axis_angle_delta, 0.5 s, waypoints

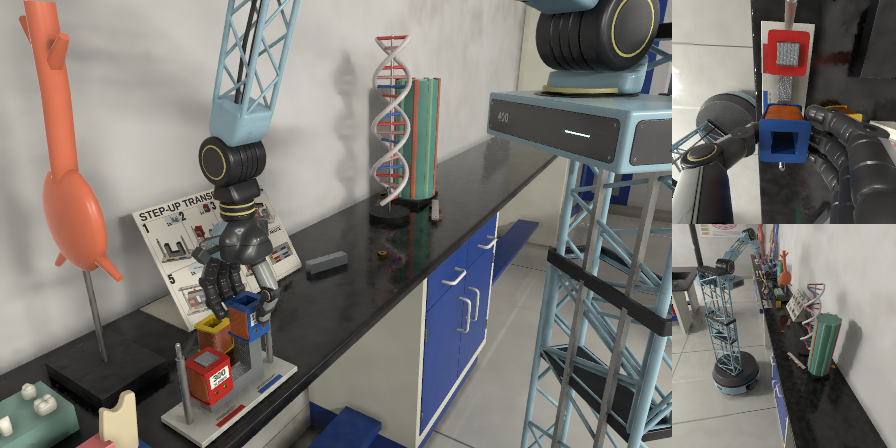R 664 -35 164, 0 0 -100, 70 -71 0, 52, tips 0 -39 176, 30 37 178, 0 37 178, -30 37 178. Base. Camera 631 738 594, -17 -93 -34, -98 18 -2

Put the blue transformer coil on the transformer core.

position: 0.1 0.0 -4.4; rotation: 0.09 -0.75 -0.65 0.1; gripper: 3.7; thumb: 0.0 2.4 -0.6; index: 0.0 -1.4 -0.3; middle: 0.0 -1.2 -0.2; ring: 0.0 -1.3 -0.3
base: 0.0 0.0 0.0
